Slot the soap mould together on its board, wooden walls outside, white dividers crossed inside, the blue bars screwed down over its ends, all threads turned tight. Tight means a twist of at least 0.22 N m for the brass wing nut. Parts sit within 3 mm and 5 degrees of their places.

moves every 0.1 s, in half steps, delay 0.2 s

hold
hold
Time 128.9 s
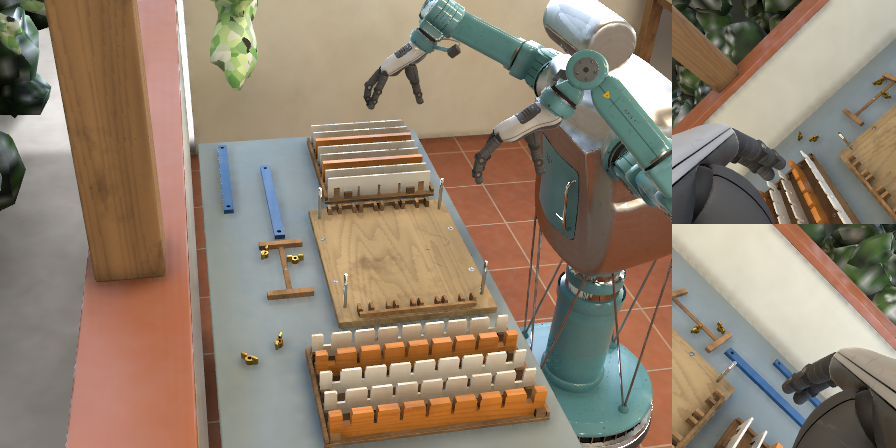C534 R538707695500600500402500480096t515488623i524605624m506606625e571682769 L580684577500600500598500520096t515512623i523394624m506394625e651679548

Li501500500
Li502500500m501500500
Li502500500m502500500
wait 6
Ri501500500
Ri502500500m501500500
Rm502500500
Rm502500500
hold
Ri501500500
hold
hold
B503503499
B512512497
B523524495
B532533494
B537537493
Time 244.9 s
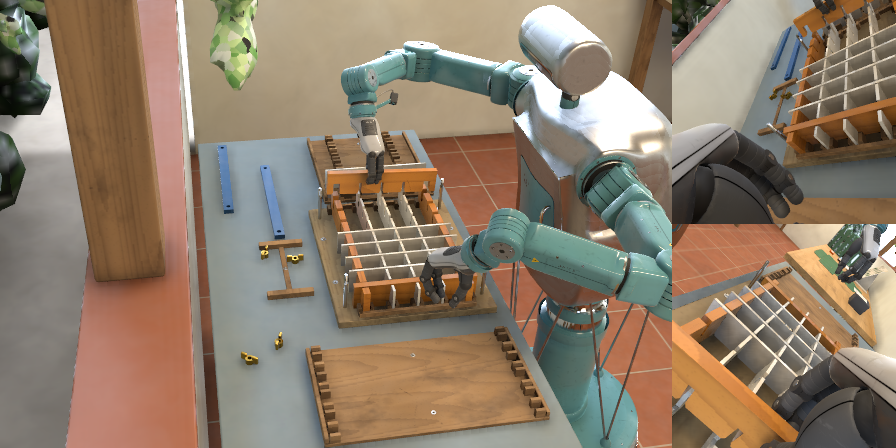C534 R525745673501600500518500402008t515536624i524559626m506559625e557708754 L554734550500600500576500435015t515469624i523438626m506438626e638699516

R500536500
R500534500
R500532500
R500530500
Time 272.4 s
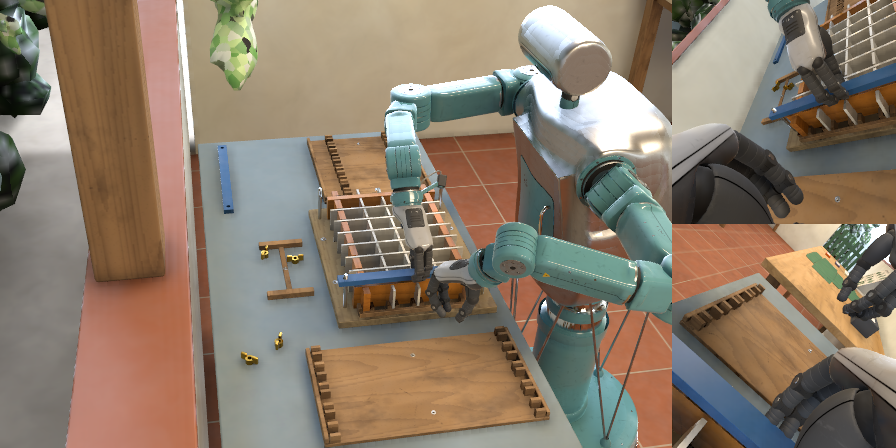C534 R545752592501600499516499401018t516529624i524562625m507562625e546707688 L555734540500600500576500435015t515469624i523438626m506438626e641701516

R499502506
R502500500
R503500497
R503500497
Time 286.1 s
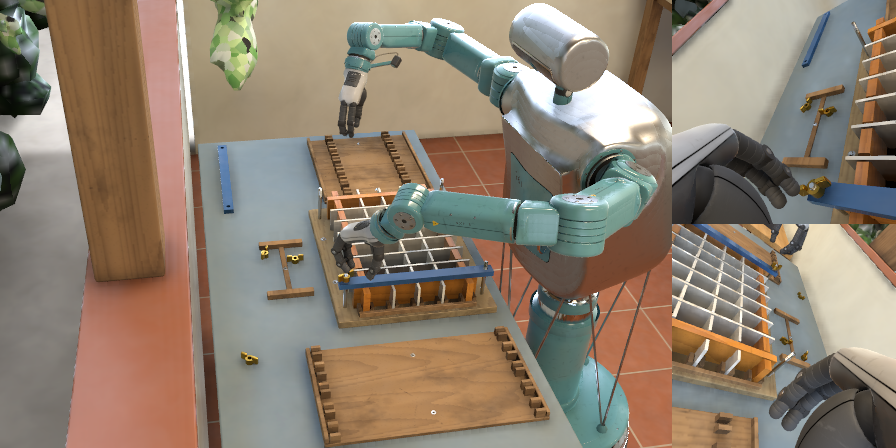C534 R512734713500600500463500407036t516521625i523573626m507572626e571703781 L516740576500600503585502447033t515477624i524430625m507429625e604685538

B502490520
hold
hold
hold
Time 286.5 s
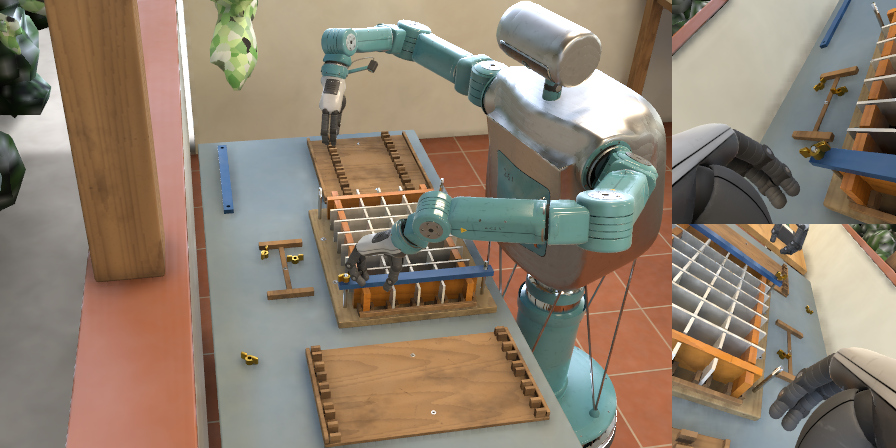C534 R502735704500600500474500403036t516521625i523573626m507572626e553703778 L523740568499600503591502458033t515477624i524430625m507429625e614685541

hold
hold
R500500498t499501500i500498500m500499500 L502500498
R495504487500496500500t500503500m499498500 L511498494500502500500
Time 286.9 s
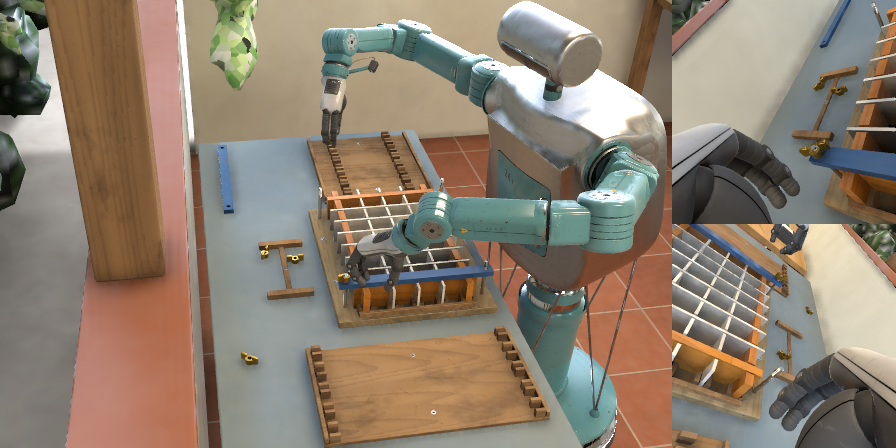C534 R503734704500600500474500403036t516521625i523573626m507572626e553703778 L523740568499600503590502457033t515477624i524430625m507429625e614685541

R490508469500492500500t500510499i500495499m499495499 L525498489500504500500
R481514443500488500500t500502500i500498500m500499500 L548496477500506500500
R474516421500482500500t500508498i500495499m500496499 L568494467498510500500
R470518402500478500500t500497500i500501500m500501500 L584490461498512500500
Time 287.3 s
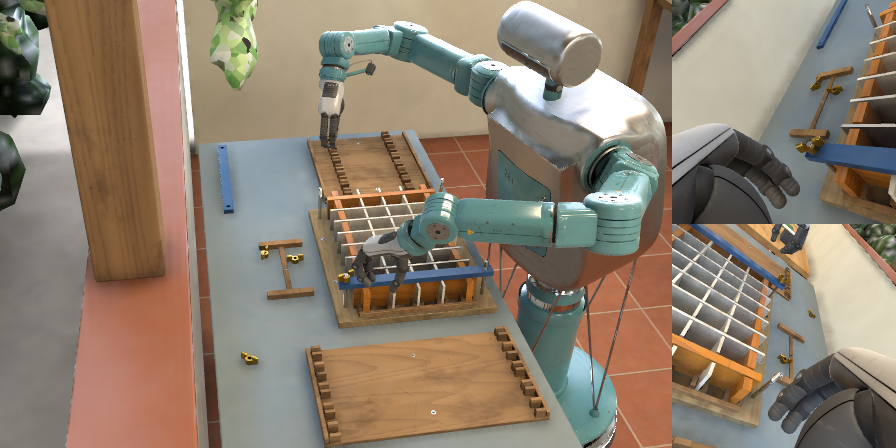C534 R501736699500600500477500403027t516527624i523569625m506569625e551704776 L527740567500600503590502456033t515477624i524430625m507429625e616686540

R468518393500476500500 L593490456498514500500e589512476
R466516391500474502500m500501501 L597490455500514500500e594516479
R464514390500474502500 L599490456500514498500
R464512390500474502500 L599490456498514498500
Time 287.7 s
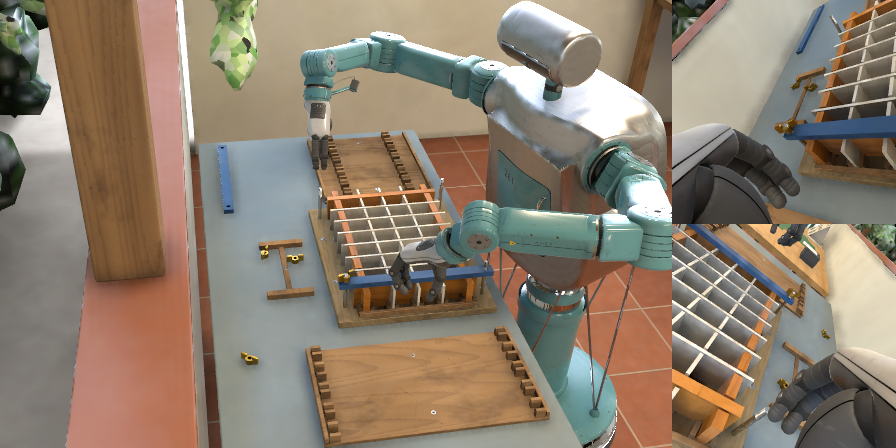C534 R495739678501600500494500400029t515525624i523569625m506569625e536705762 L545738558499600501585501448033t515477624i524430625m507429625e633688534

R466514391500474502500e455498384 L597488455498514498500
R467522395500476502500 L591490458498514498500
R468534401500476502500 L577492463498512498500
R469552407500476502500 L557494473500508498500
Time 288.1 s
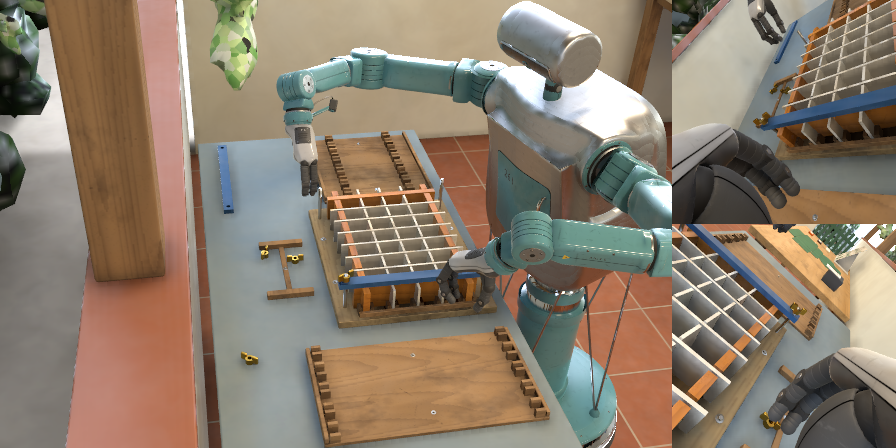C534 R487743653500600500515500401030t515524624i523569625m506569626e522706731 L568735548499600500579501439033t515477624i524430625m507429625e656695532

R471564414500476502500 L537496481500506498500
R476572430500480502500 L518498492
R481570447500484502500
R488556469
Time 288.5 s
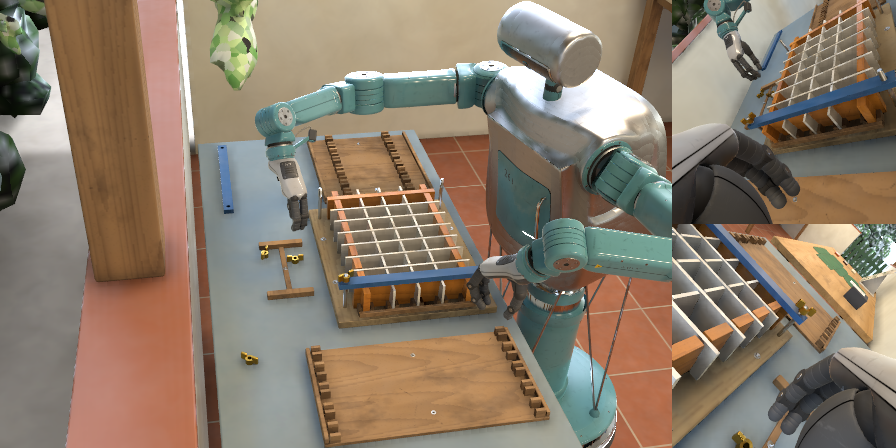C534 R481754636501600500530500405030t515524624i523569625m506569626e521709710 L576735544500600500576500435033t515477624i524430625m507429625e662698533

R495538485500496502500
R497520497
R498508500 L500500500
hold
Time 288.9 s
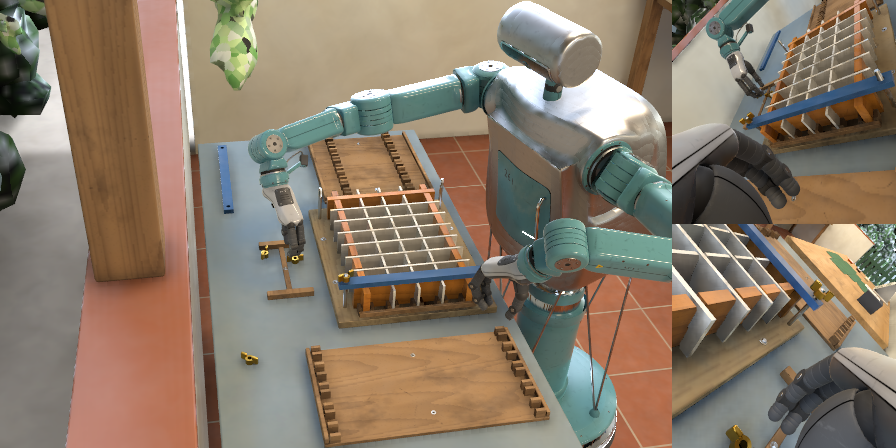C534 R480765630500600500536500407030t515524624i523569625m506569626e525713691 L576734544500600500576500435033t515477624i524430625m507429625e662698533

hold
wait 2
R505506503
R513516505
R513526507
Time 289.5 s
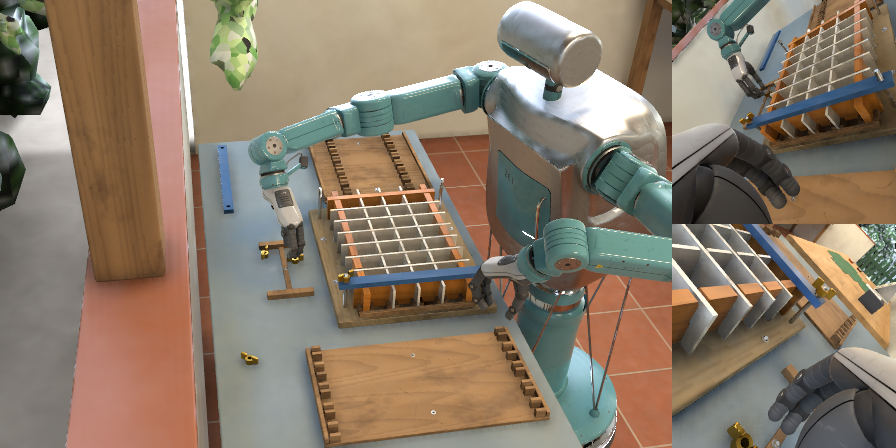C534 R479765630500600500536500407030t515524624i523569625m506569626e525713691 L576734544500600500576500435033t515477624i524430625m507429625e662698533

R511530504t500502500i500498500m500496499
R506528501t500505500i500496500m500494499
R502524502i500496500
Rt500504500i500496500m500496500
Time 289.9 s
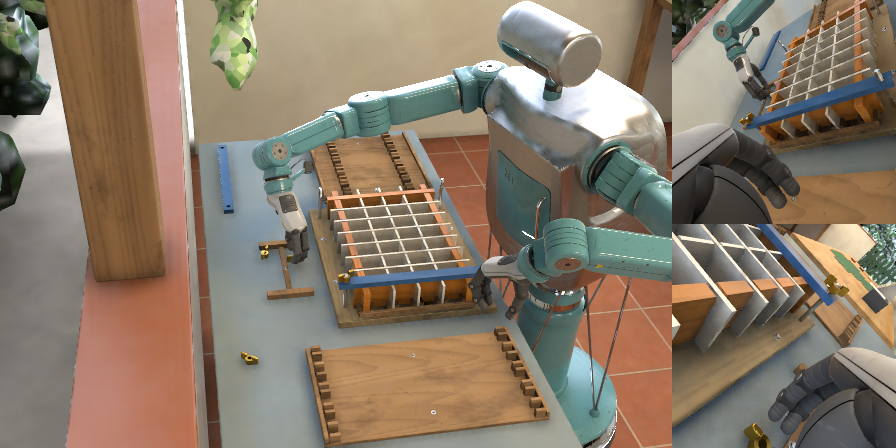C534 R482769631500600500536500407029t515525624i523569625m506568626e524717698 L576734544500600500576500435033t515477624i524430625m507429625e662698533

R500504500t500503500i500496500m500496500
Rt500503500i500496500m500496500
Rt499503500i500495500m500496500
Rt499504500i500495500m500496500
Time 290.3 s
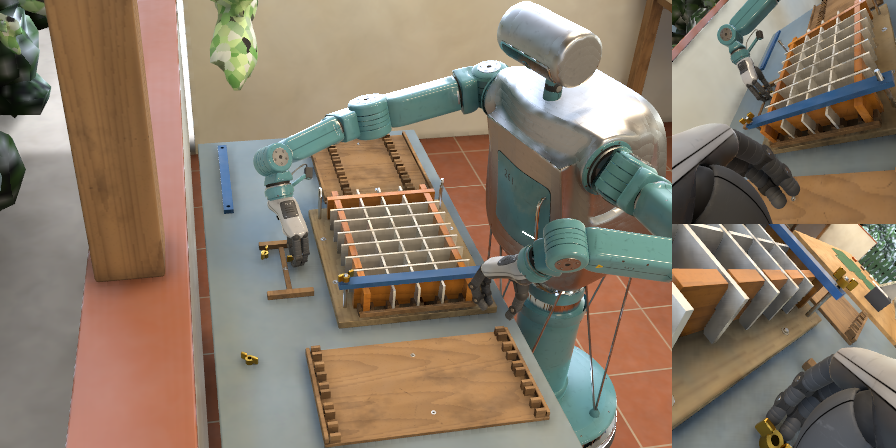C534 R482773631500600500536500407017t516530624i523563625m506561625e524719698 L577734544500600500576500435033t515477624i524430625m507429625e662698533

Ri500495500m500496500
Rt500499500i500495500m500501500
Rt500503499i500499499m500499499
Rt501510497i499497498m500496498
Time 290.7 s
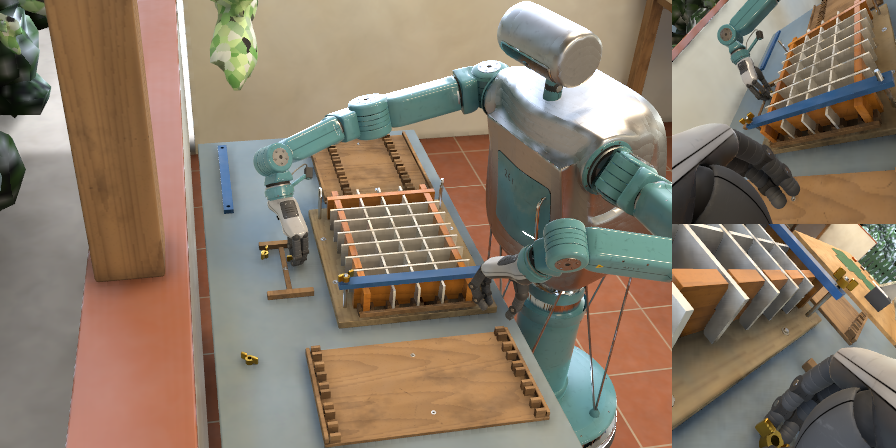C534 R482773631500600500536500407011t515532625i524559626m506558625e524719698 L577734544500600500576500435033t515477624i524430625m507429625e662698533

Rt502517495i499495498m500493497
Rt501512496i499495498m500495498
Rt501511497i499494498
Rm499495498
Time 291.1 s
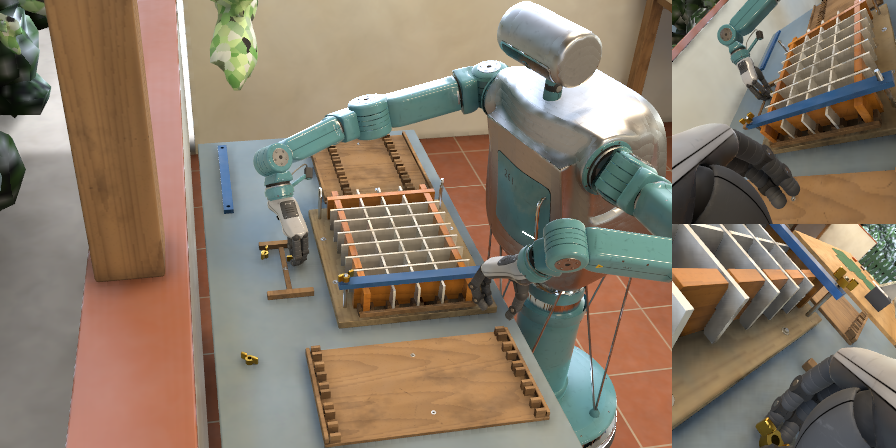C534 R482773631500600500536500407009t515534624i524558625m506557625e524719698 L576734544500600500576500435033t515477624i524430625m507429625e662698533

Rm499494498
hold
R500500498t501512497
Rt501512496i499493498
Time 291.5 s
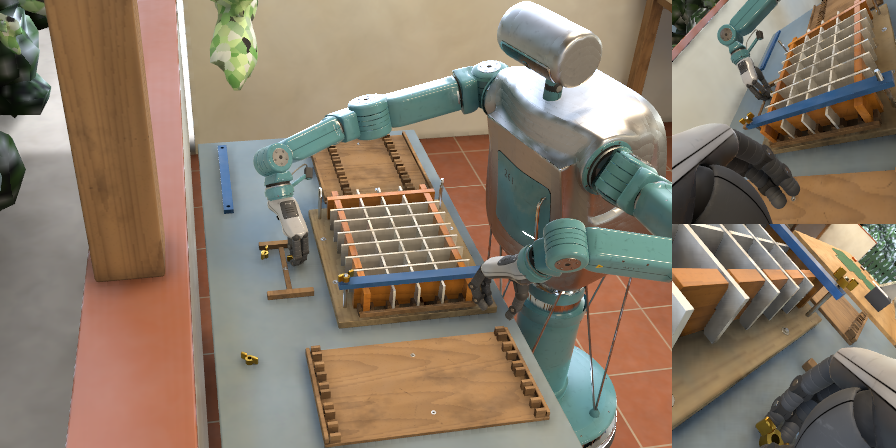C534 R482773631500600500536500407009t515534624i524558625m506557625e524719698 L576734544500600500576500435033t515477624i524430625m507429625e662698533

Rt501513496
Rm500494497
hold
Ri498493497
